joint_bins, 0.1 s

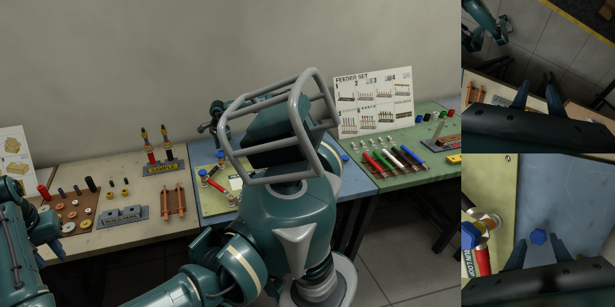R joints 106 49 -111 87 -79 82 -39, 516 -298 48, 0 0 -100, 96 -28 0, 47. L joints 153 71 -124 92 109 -116 -7, 371 449 267, 0 -1 -100, 43 90 -1, 33. Torso joints 269. Base. Camera -190 444 822, 52 -59 -62, -78 -62 -6

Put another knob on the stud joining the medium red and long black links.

127 128 128 128 128 127 128 110 128 128 128 128 128 128 128 76 128 128 128 128
